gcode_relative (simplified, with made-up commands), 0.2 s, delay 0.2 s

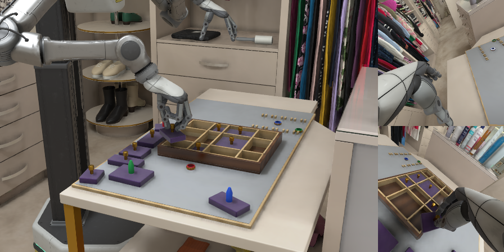R 319 -515 114, -3 8 -100, 98 -18 -4, 11, tips 17 39 136, 25 63 134, 7 69 136, -11 43 71. L 475 105 242, 0 0 -100, -100 0 0, 104, tips 9 10 133, 25 -112 135, 6 -113 135, -11 -113 131. Base. Camera 367 -1716 563, 0 94 -35, 100 0 0

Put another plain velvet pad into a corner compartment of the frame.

T1 G91 G1 X4.8 Y9.6 Z-0.9 A1.3 B-1.3 C11.5 S0.0
